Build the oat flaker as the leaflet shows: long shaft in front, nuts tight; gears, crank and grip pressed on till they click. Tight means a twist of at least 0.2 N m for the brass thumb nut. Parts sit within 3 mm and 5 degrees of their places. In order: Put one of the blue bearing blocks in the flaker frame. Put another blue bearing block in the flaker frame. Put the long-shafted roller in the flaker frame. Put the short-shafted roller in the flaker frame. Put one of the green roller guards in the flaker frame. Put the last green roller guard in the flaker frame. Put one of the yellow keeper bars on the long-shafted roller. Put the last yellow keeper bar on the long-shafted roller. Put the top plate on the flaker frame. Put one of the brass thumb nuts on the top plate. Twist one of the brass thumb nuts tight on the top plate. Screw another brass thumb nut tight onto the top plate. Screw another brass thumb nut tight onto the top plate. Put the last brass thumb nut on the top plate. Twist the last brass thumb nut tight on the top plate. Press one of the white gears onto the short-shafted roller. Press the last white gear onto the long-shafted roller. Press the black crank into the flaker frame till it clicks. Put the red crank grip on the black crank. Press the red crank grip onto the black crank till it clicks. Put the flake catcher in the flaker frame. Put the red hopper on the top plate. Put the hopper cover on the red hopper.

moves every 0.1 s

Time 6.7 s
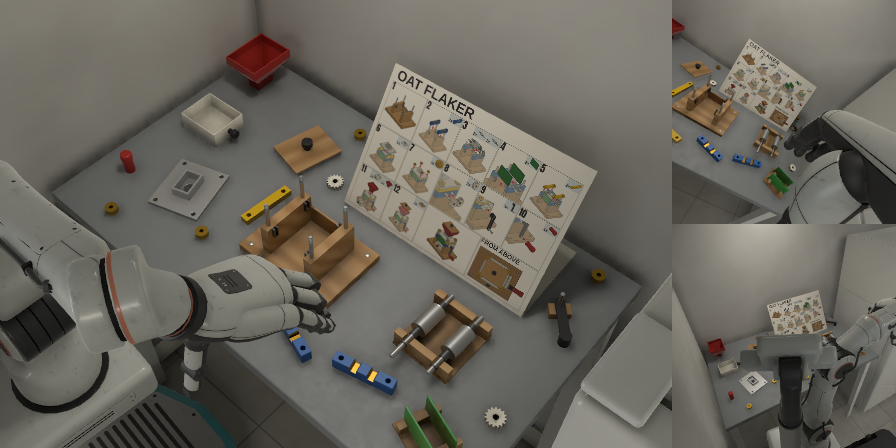C552 R473718378499600500574500567136t521485675i530648677m506649678r482650673l460647646e381686419

R500500501
B500495502
B501483508
B502467514
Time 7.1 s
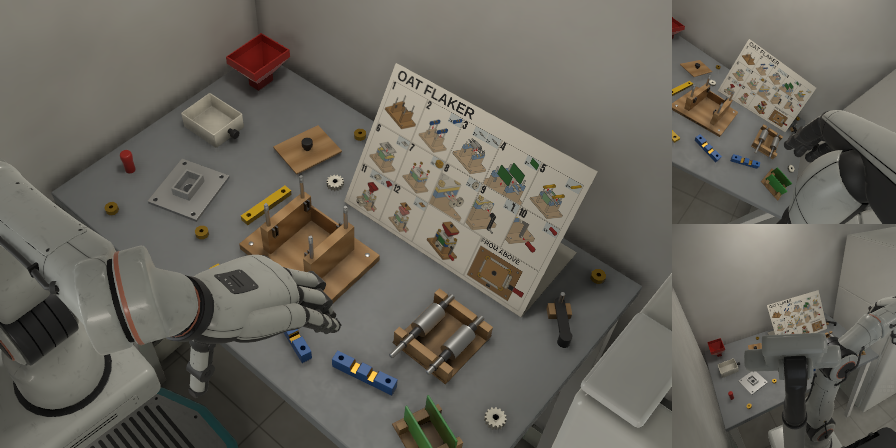C552 R476718377500600500573500569136t521484675i530648677m506649678r482650673l460647646e382686417

B502454520
B503448523
R501500499 B503448523
B503455520
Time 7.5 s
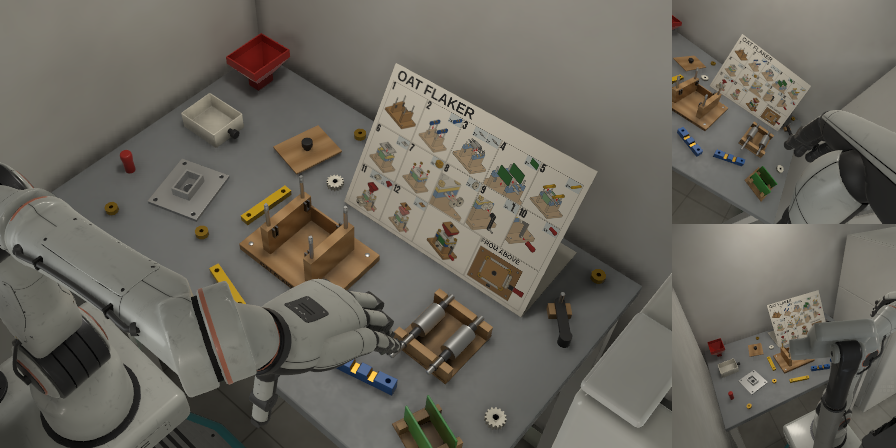C552 R495719368499600500568500573136t521484675i530648677m506649678r482650673l460647646e398686404

B502466516
B501483508
hold
hold
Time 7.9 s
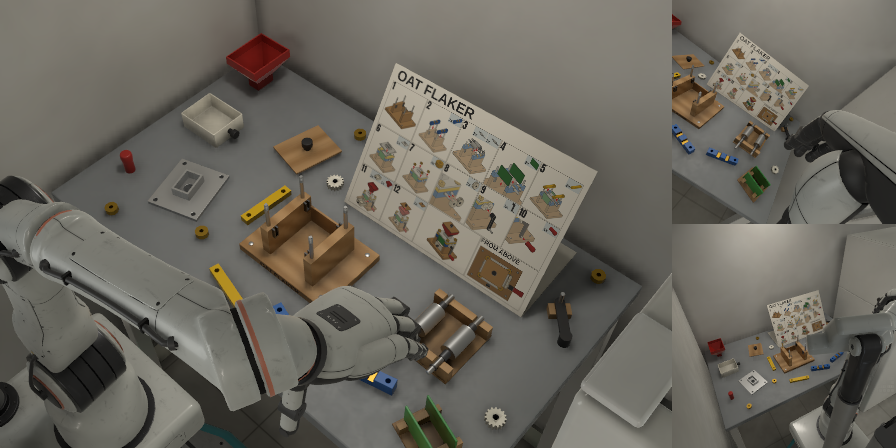C552 R501718367499600500567500575136t521484675i530648677m506649678r482650673l460647646e405686398

hold
hold
hold
hold
hold
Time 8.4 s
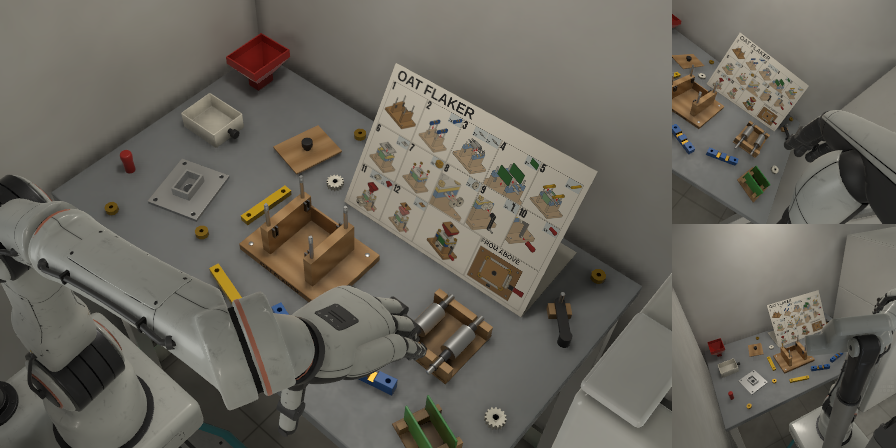C552 R501719367499600500567500575136t521484675i530648677m506649678r482650673l460647646e404686398

Ri499500500m500497500
Ri497500500m500473498r500485502l500497502
Ri494500500m501438479r501441491l502469509
Ri493500499m502424446r502417458l509424494
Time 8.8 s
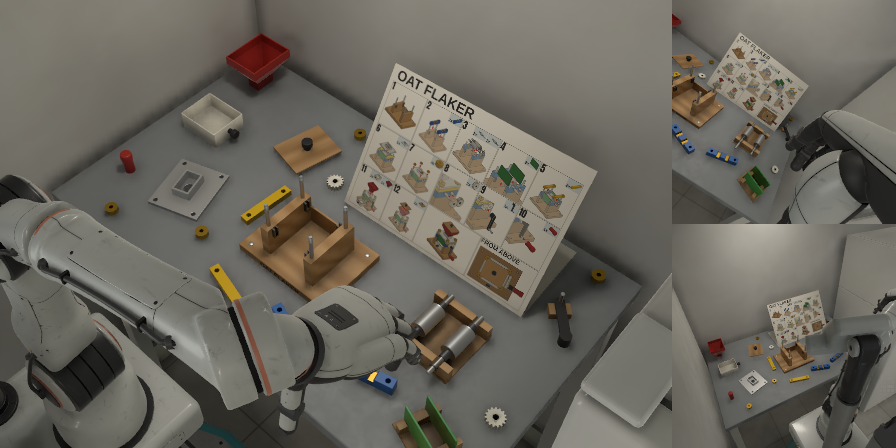C552 R501719367499600500567500575118t521484675i525648677m506599665r483606670l462625654e404686398

Rm503446440r503431425l510415454
Rm502478458r502470435l506447436
Rl501487453
Rm500498491r501500492l500501479
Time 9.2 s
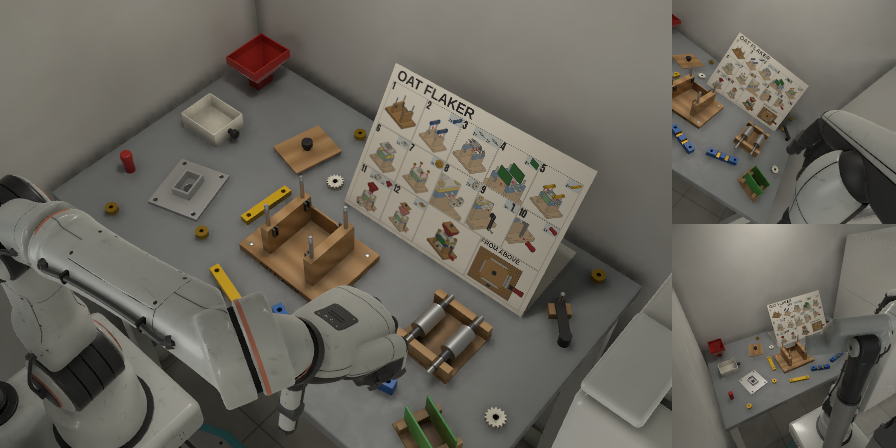C552 R501718367499600500567500575097t521484675i522643678m509562611r485557596l469555591e404686398

Ri500501500m500500494r501500497
R498505505500498500500t500505501i500499500l501501495
R496513512500494500500r500500499
R494522521500490500500t500504501m500500499
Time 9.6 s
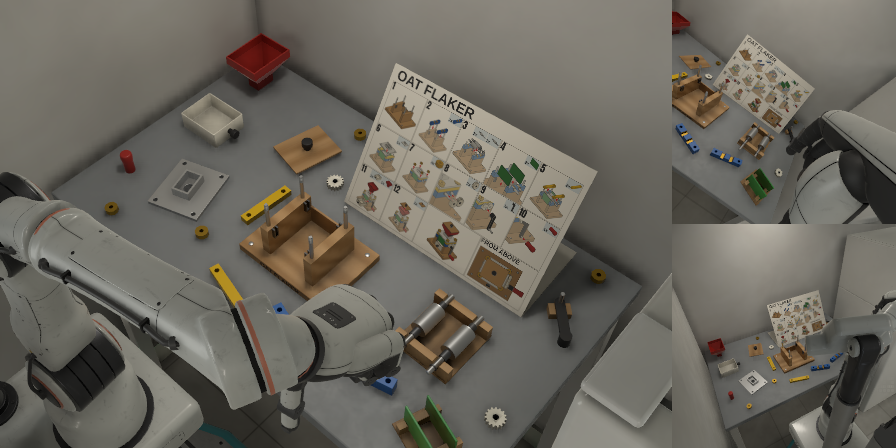C552 R499722370499600500562500578092t522489676i522642678m509562606r486557594l470556585e403685399

R493529529500486500500t500502500
R491534533500484500500
R490535533500484500500
R490536534500483500500
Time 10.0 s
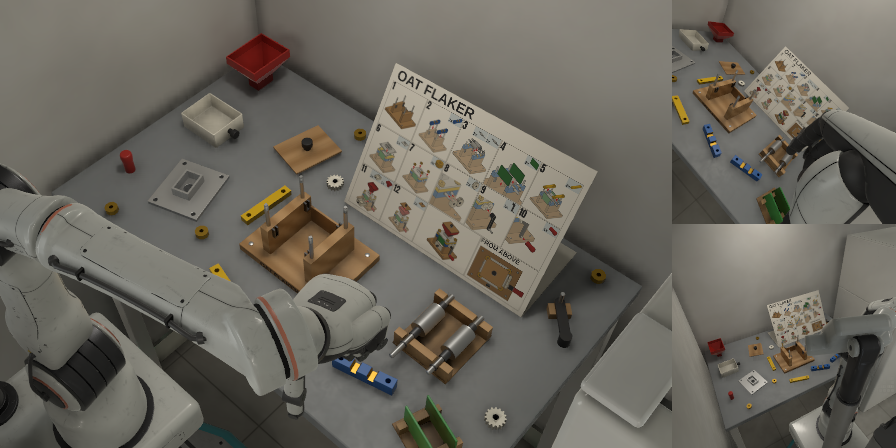C552 R495738384499600499542501591090t522491676i522642678m509562605r486557594l470556585e398685403

R490536535501483500500
R490534535501483500500
R490533535501483500500
R489533537501483500500
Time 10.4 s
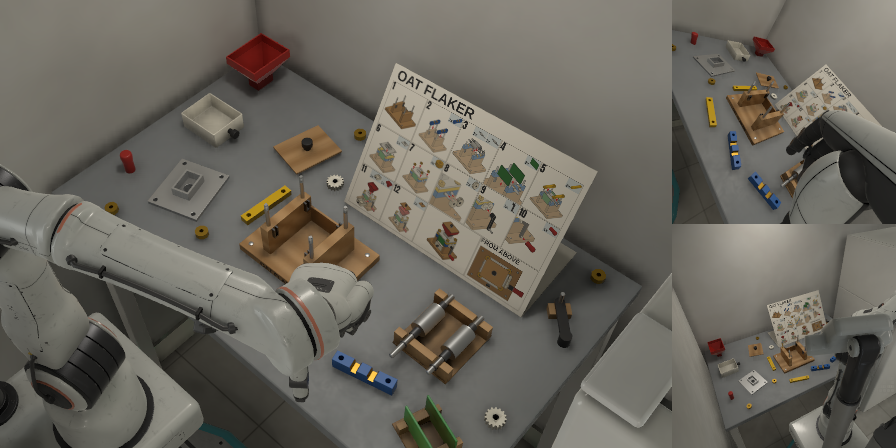C552 R491753399500600499517501599090t522491676i522642678m509562605r486557594l470556585e395685404

R489533537501484500500
R490533535501484500500
R491534535501483500500
R491536534501483500500
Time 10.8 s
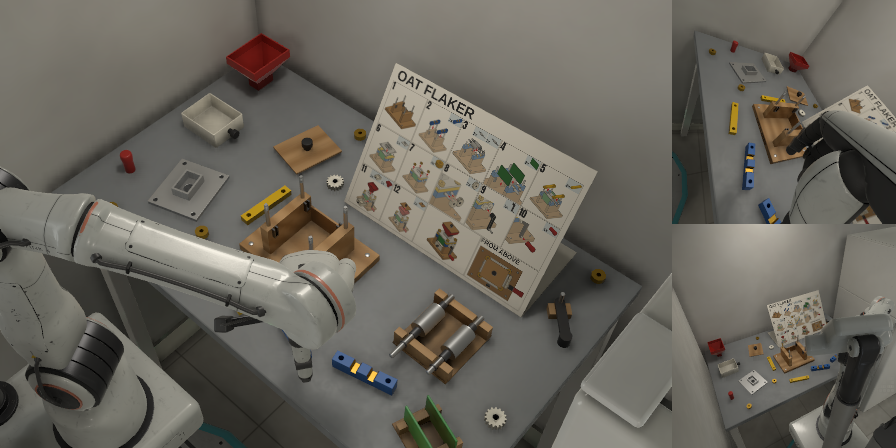C552 R487766413500600499494501600090t522491676i522642678m509562605r486557594l470556585e394685403

R491536532501484500500
R491537531501484500500
R491539531501483500500
R492540530501483500500
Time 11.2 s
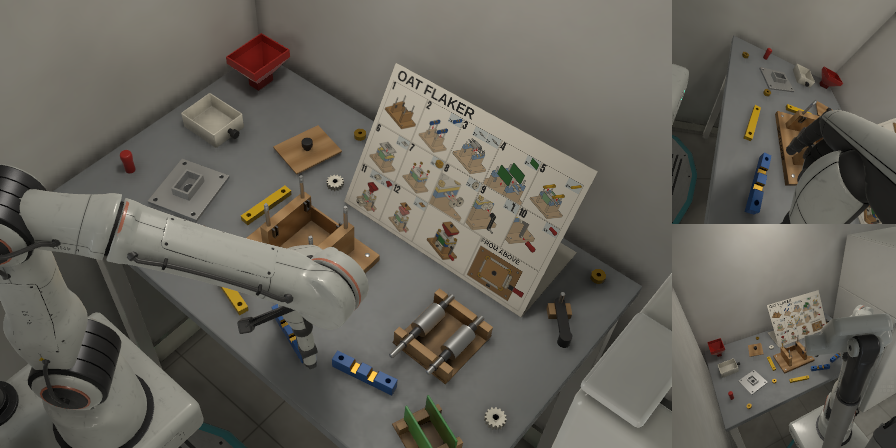C552 R482785428499600498466501594090t522491676i522642678m509562605r486557594l470556585e400685402

R492538530502484500500
R494533523502488499500
R496527514501493499500
R498517507501496499500
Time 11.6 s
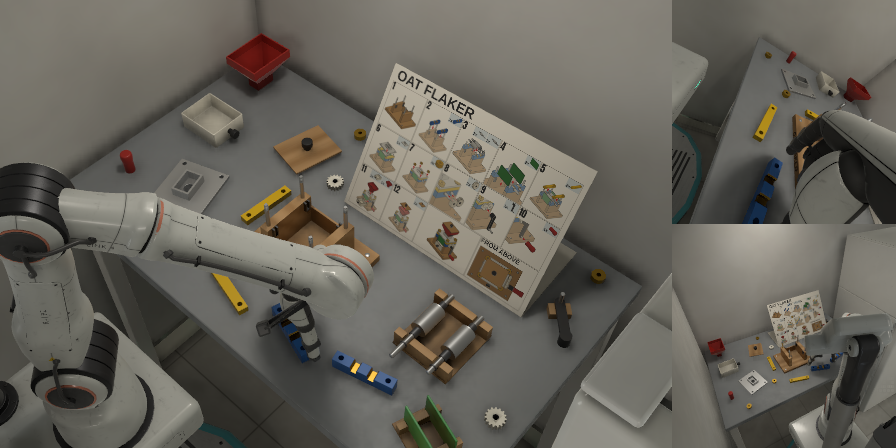C552 R479799437500600499451501587090t522491676i522642678m509562605r486557594l470556585e408686403

R500507502
hold
hold
R499501500
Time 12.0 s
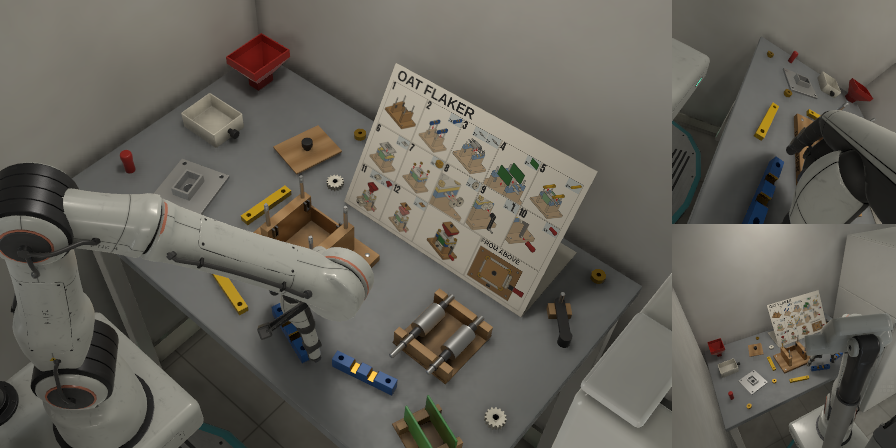C552 R479800437500600500451500587090t522491676i522642678m509562605r486557594l470556585e409686403

R497508500
R495515501501500501500
R496518501
R499516500
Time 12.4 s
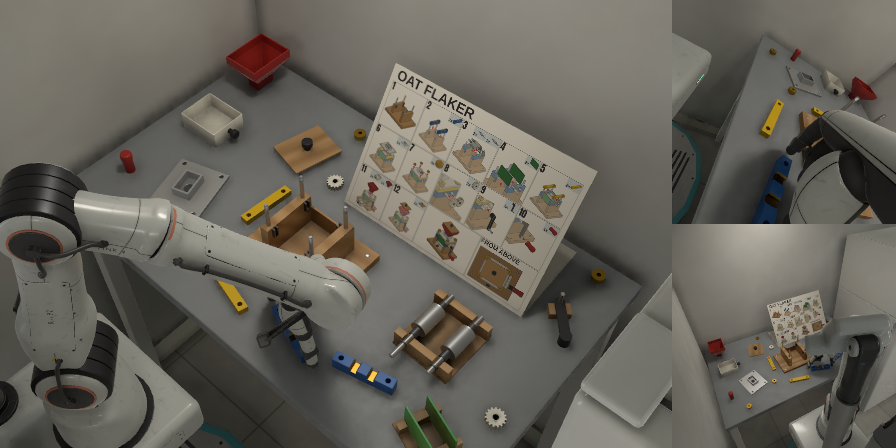C552 R478806438499600500451499587090t522491676i522642678m509562605r486557594l470556585e412686403

R500509500
hold
hold
Rt500505500i500496500
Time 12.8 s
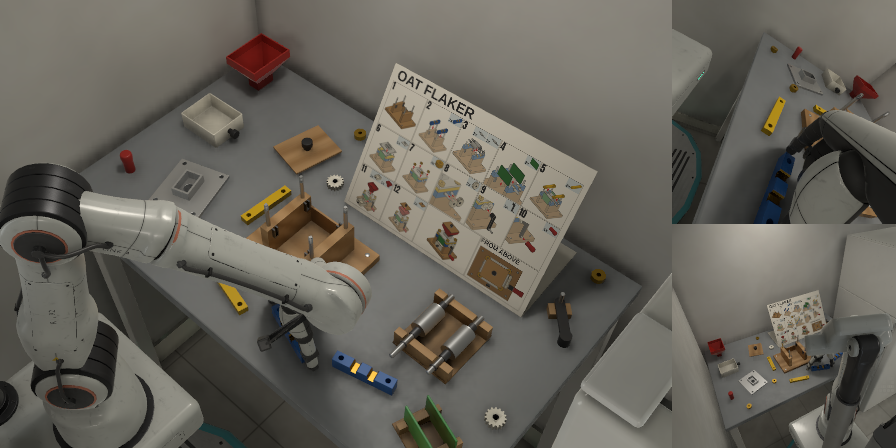C552 R478808438499600500451499587090t522491676i522642678m509562605r486557594l470556585e413686403

Rt500507500i500494500
Rt500506500
Rt499507500i499495500
Rt499507500i499494500
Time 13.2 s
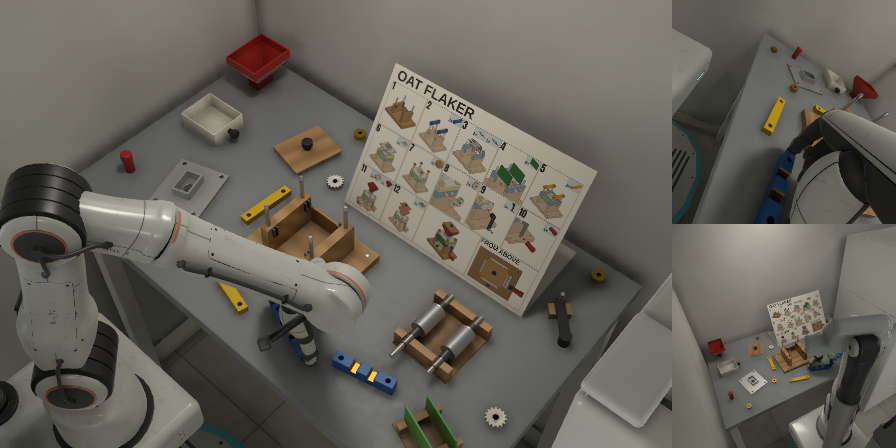C552 R478808438499600500451499587079t522498676i522635678m509562605r486557594l470556585e413686403

Rt500507500
Rt500507501i500494501
Rt501519501i501481502m500500496r500501496l501500497
Rt501531500i502469501r500500496
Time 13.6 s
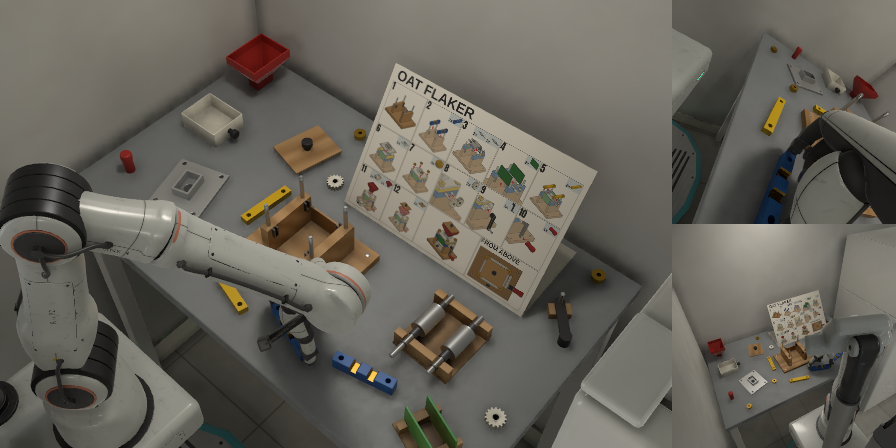C552 R478808438499600500451499587075t521502676i521633678m509562603r486557591l470556583e413686403

Rt501534499i502466500m500500495r500500496l501501496
Rt501535499i502465500m500500495r500500496l501501496
Rr500500496
Rt502535499m500500496r500501496l500501497
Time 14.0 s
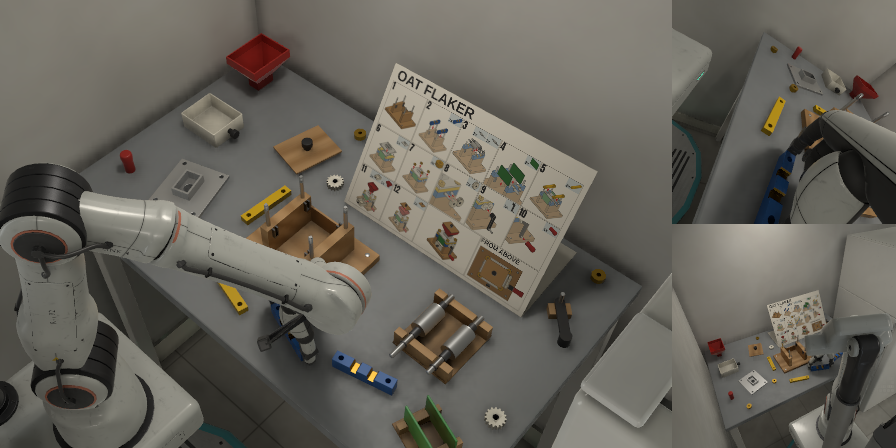C552 R478808438499600500451499587074t521502676i521633678m509562598r486557587l470557579e413686403

Rm500500496r500501496l500501497
hold
Rm501500496r499501496l500501497
Rm501500496l500501497
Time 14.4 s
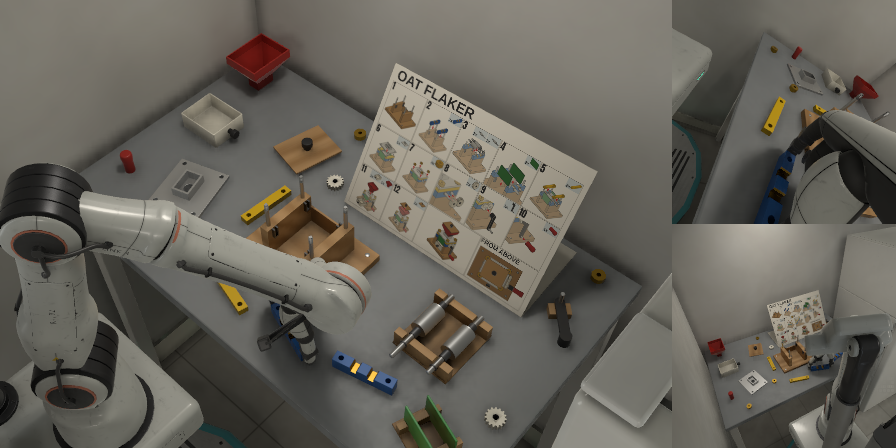C552 R478808438499600500451499587074t521502677i521633678m509562593r486558583l470558575e413686403

R499498500
R499490500m500502498r500502498l500501498
R499480501500501500500
R495473505500506500500
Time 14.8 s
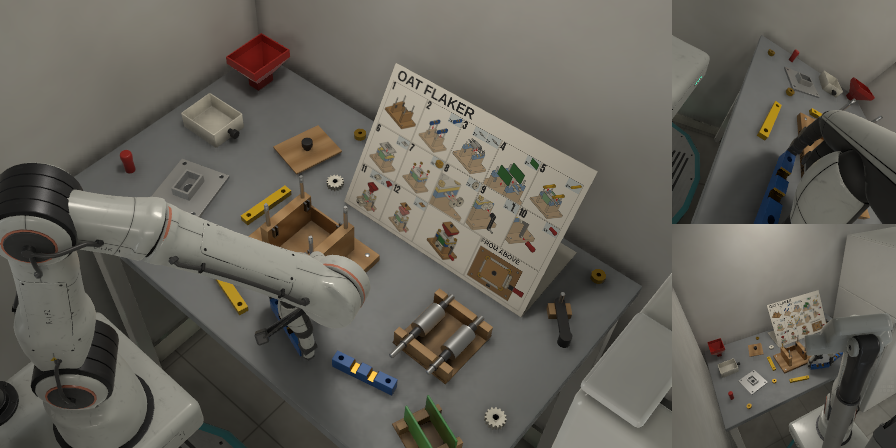C552 R478802438499600501452499588075t521502677i521633678m509564590r486560580l469560572e410686403

R491470510500512500500
R488471513500516500500
R487471514501517500500
R488472514501517501500
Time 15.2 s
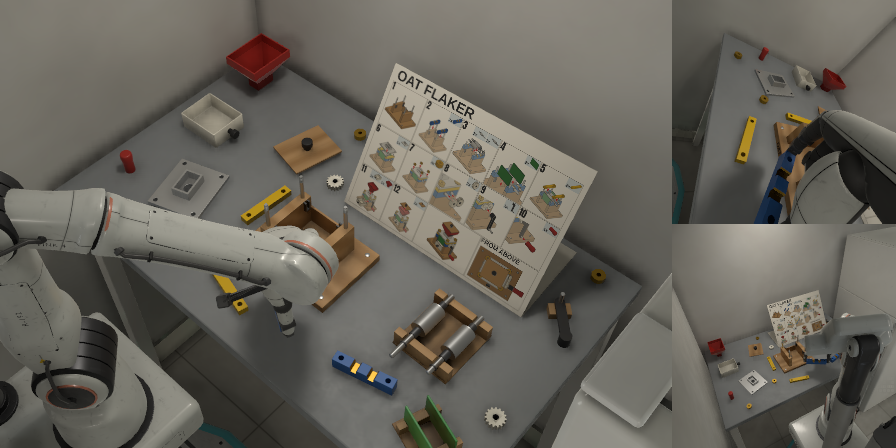C552 R472789444500600501475499597075t521502677i521633678m509564590r486560580l469560572e394685402

R490473516501518501500
R496477519501518500500
R502480521501518500500
R508484524501517500500
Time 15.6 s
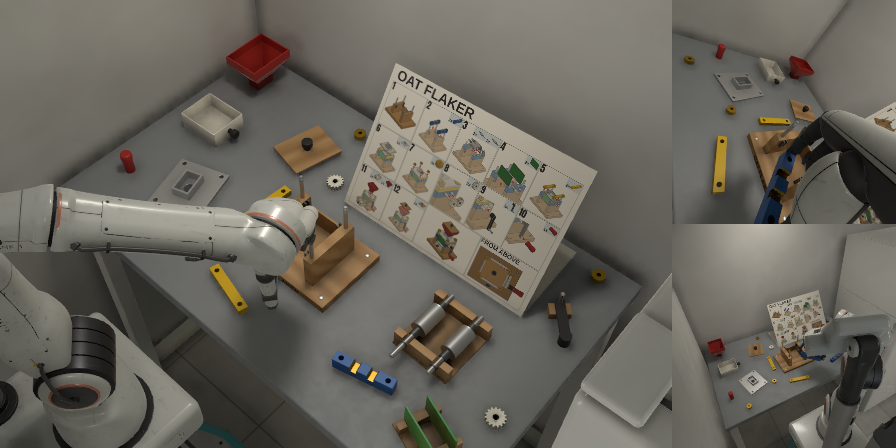C552 R472780453499600501502499600075t521502677i521633678m509564590r486560580l469560572e380687399

R513485527502518500500
R514487527502518500500
R515487528501518499500
R516488527501517499500
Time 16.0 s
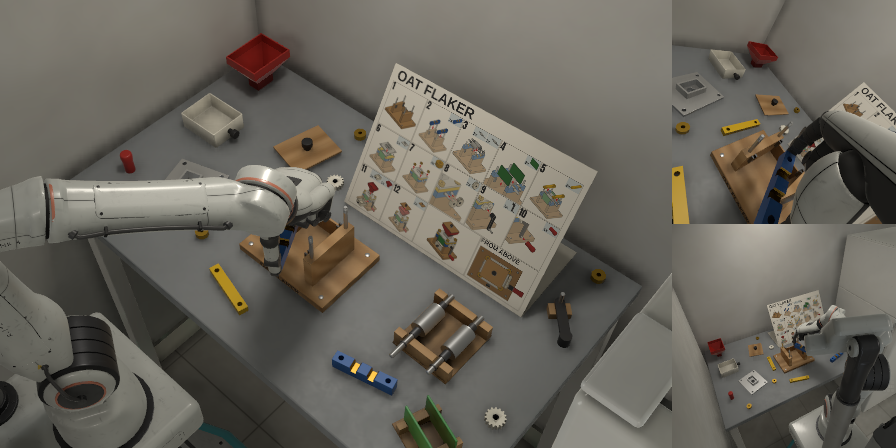C552 R478774465499600501529499596075t521502677i521633678m509564590r486560580l469560572e379688395

R517488525502517499500
R520488519502518498500
R524488512501518498500
R527489504501517499500
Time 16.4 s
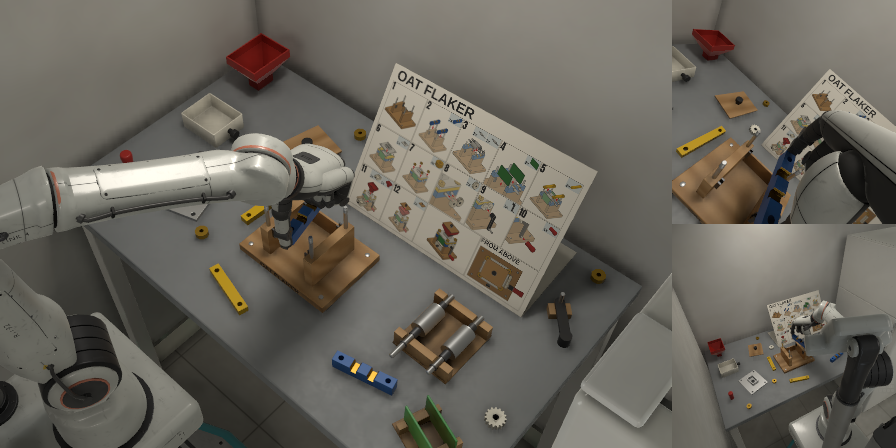C552 R487769472500600502553498585075t521502677i521633678m509564590r486560580l469560572e382687394

R529491498501516499500
R523498497501513499500
R514506497500508499500
R507506498
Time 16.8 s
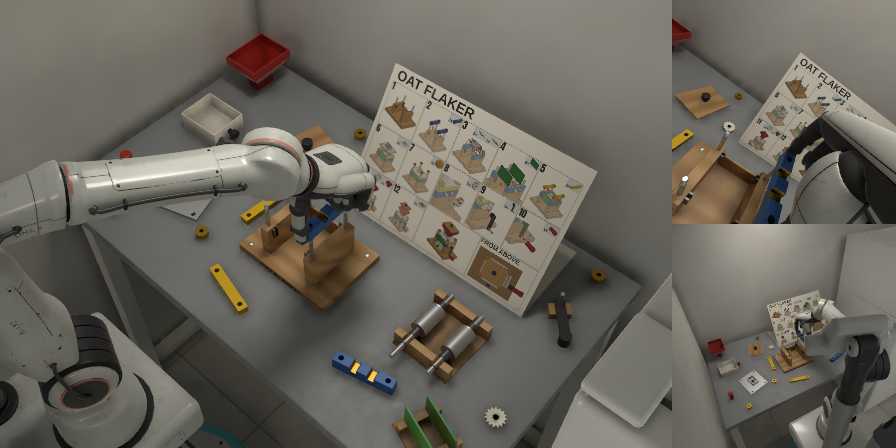C552 R495769472500600503566498575075t521502677i521633678m509564590r486560580l469560572e386687396

hold
hold
hold
R500501500
R500503500501501499500
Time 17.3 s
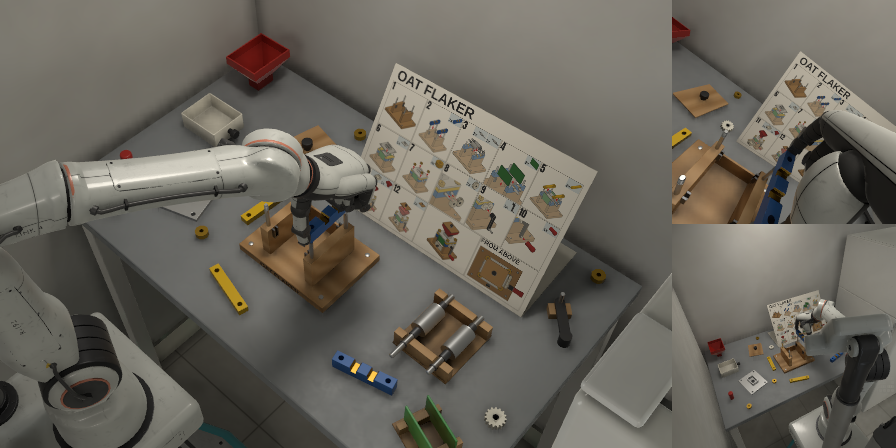C552 R495770472501600503566497575075t521502677i521633678m509564590r486560580l469560572e386686396

R500505500
R500505500502500500500
R500505500
R500499500500500500500
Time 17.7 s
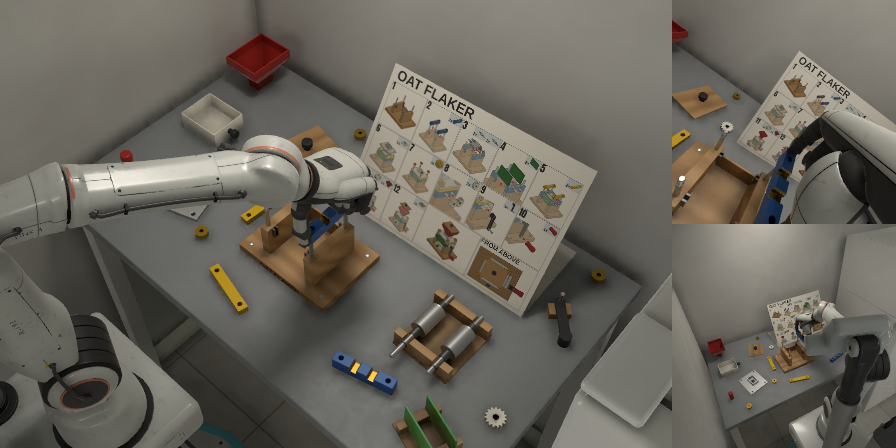C552 R496771472501600505567495574075t521502676i521633678m509564590r486560580l469560572e386686396

R499499500
hold
hold
R500500500
hold
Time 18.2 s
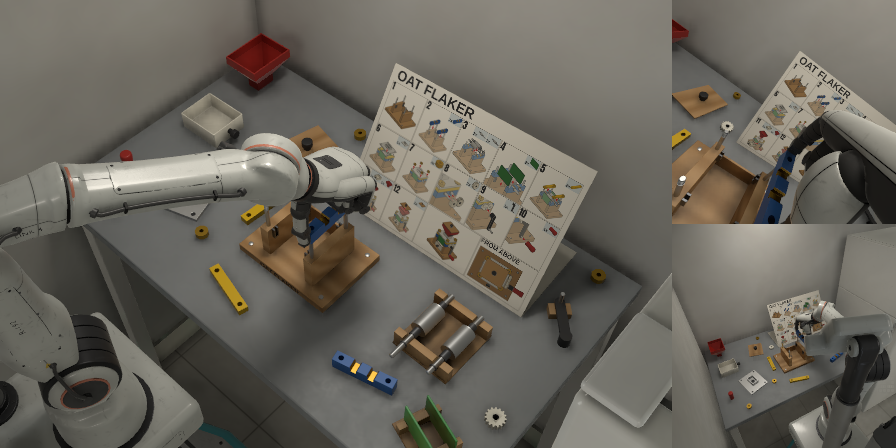C552 R495771472501600505567496574075t521502676i521633678m509564590r486560580l469560572e386687396

R500501500501500500500
R500503501
R501505501502500500500
R500499500500500500500
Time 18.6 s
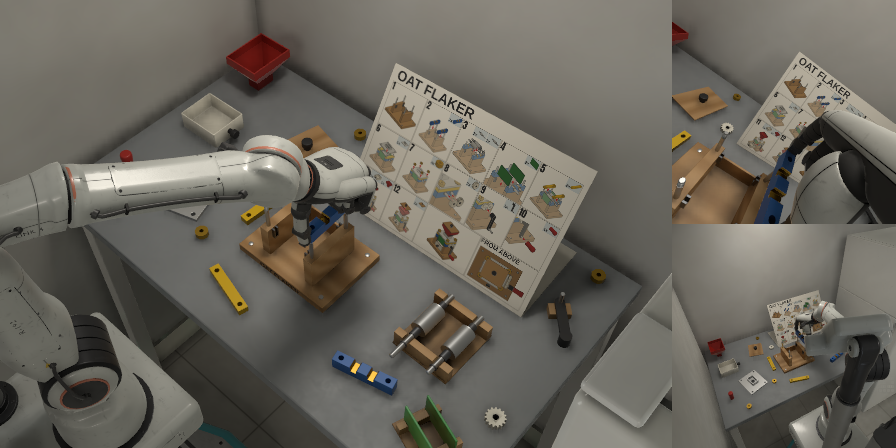C552 R496771472500600506567495574075t521502676i521633678m509564590r486560580l469560572e386686396

R500499499500500499500
R500499500501500499500
hold
hold
hold
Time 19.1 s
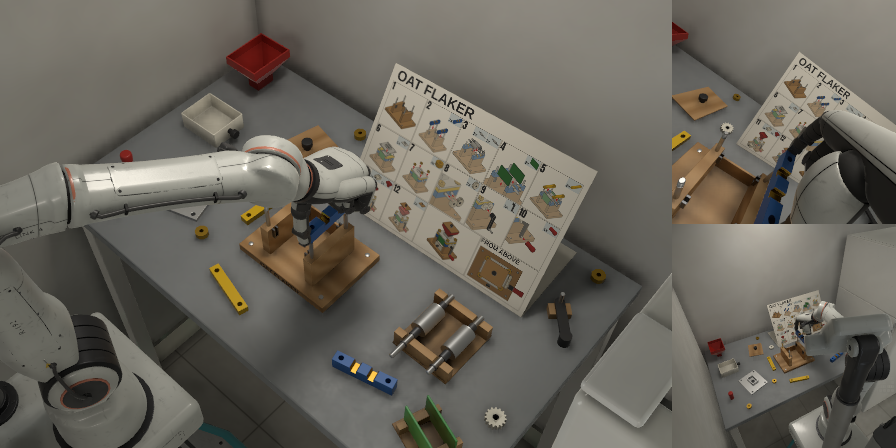C552 R496771472501600506567495574075t521502677i521633678m509564590r486560580l469560572e386687396

R500498500
R499497500499500500500
R498498500498501500500
R498499499497501500500
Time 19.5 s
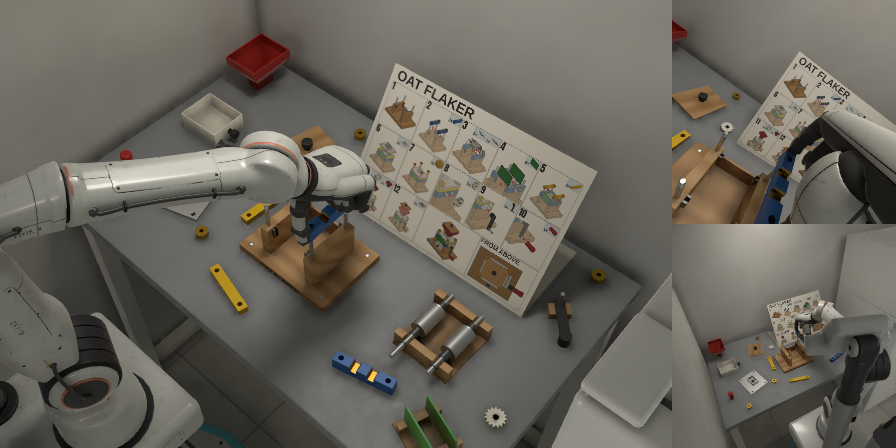C552 R495770472501600504567496574075t521502677i521633678m509564590r486560580l469560572e386687396

hold
hold
hold
R499501500
R499503500
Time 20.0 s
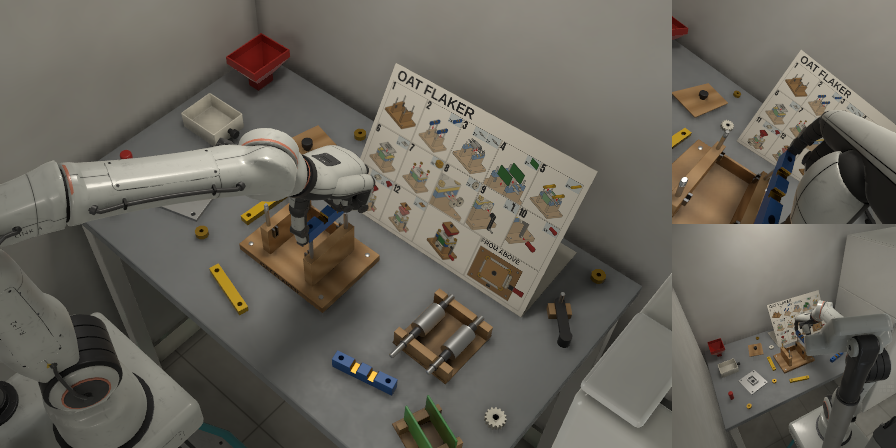C552 R495770472501600503567497574075t521502677i521633678m509564590r486560580l469560572e386687395

R499505500
R500506499
R500505499
R500505499500500499500
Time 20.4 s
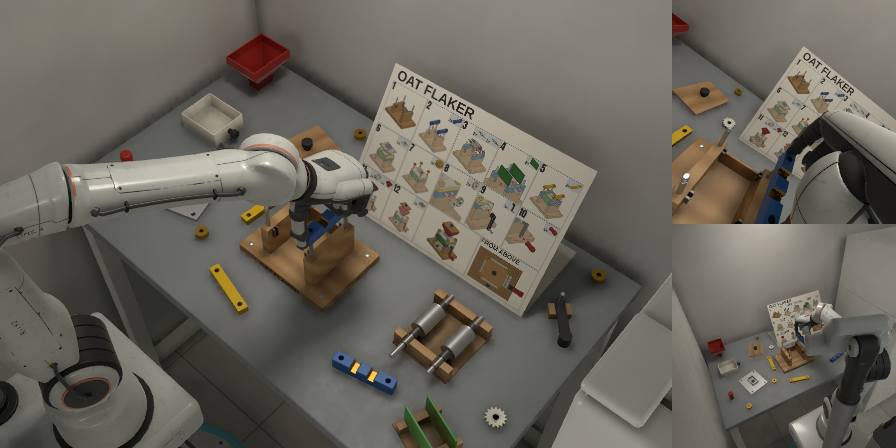C552 R495773472501600503567497574075t521502677i521633678m509564590r486560580l469560572e386686396

R500505500
R499505500499500500500
R499505500
R500503500
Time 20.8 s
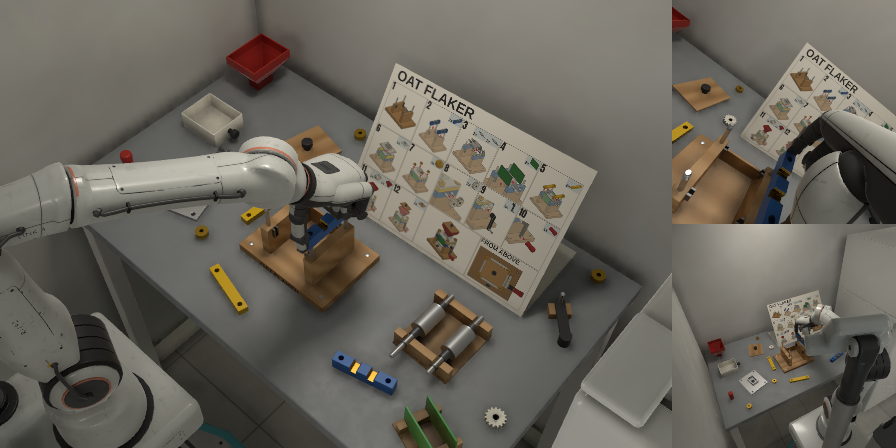C552 R495776472502600502567498574075t521502677i521633678m509564590r486560580l469560572e386686396

R500501499
hold
hold
R500506500
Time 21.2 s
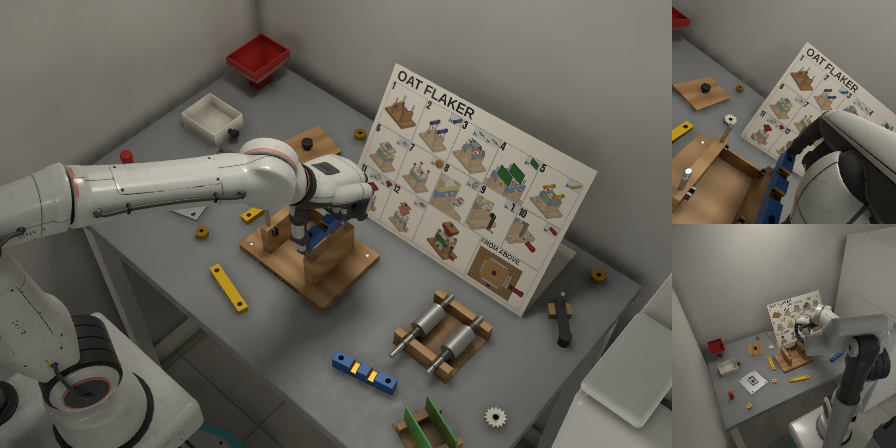C552 R495776472502600502567498574075t521502677i521633678m509564590r486560580l469560572e387686396

R500513500
R500517500
R500517499
R500515499
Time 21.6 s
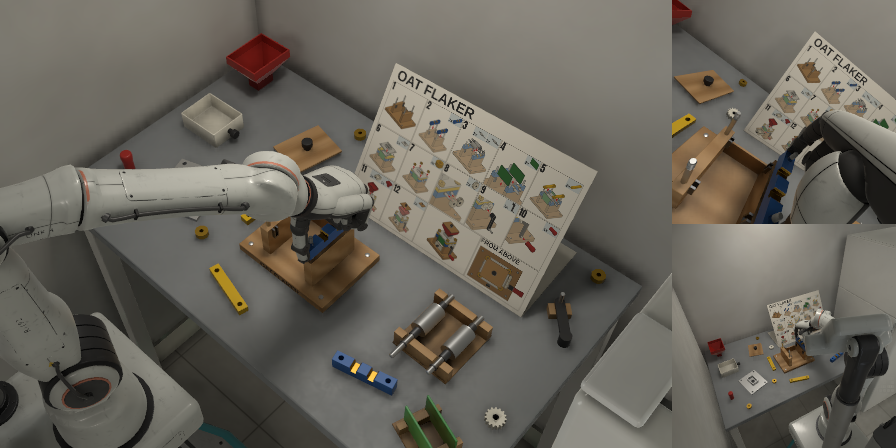C552 R495784472501600502567498574075t521502677i521633678m509564590r486560580l469560572e389686397

R501512499
R500507499
R500502499
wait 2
Rt501518501i500482501
Rt499500500i499500500
Rt500499500i500501500
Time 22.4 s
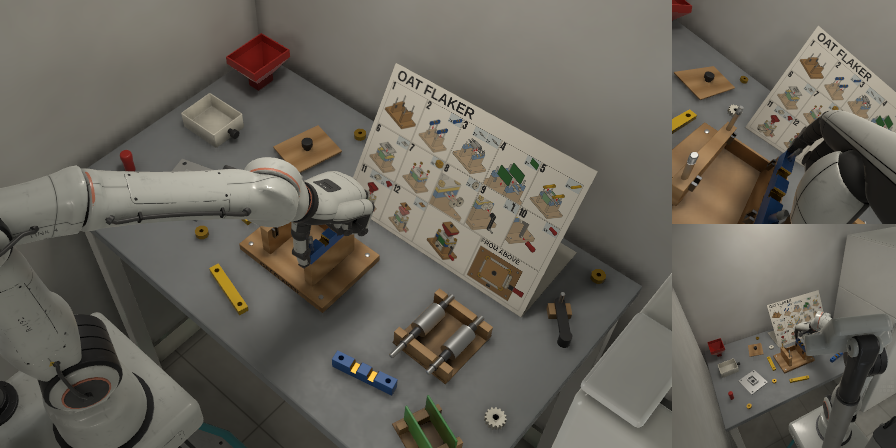C552 R495786472501600501567498574076t521501676i521633678m509564590r486560580l469560572e390686397

Rt500499500i500501500
Rt500498500i500501500
Rt500498500i500502500
Rt500491500i500508500m500499506r500500504l501497503
